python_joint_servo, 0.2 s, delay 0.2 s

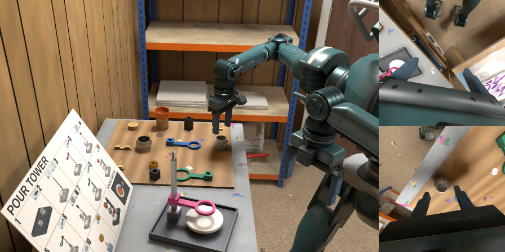R joints 94 122 -97 133 -94 89 -93, 202 -463 90, 0 0 -100, 97 24 0, 60. L joints 98 18 -82 109 -79 98 -87, 352 6 198, 0 0 -100, 0 100 0, 110. Torso joints 393. Base. Camera 1010 422 754, -53 -70 -49, -80 60 1
right.servo_j([1.639, 2.125, -1.691, 2.322, -1.640, 1.550, -1.618])
right.gripper.move(0.060)
left.servo_j([1.709, 0.307, -1.423, 1.908, -1.383, 1.704, -1.518])
left.gripper.move(0.110)
torso.move(0.393)
base.move(0.000, 0.000, 0.000)

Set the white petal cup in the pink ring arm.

right.servo_j([1.603, 2.113, -1.780, 2.308, -1.707, 1.448, -1.612])
right.gripper.move(0.050)
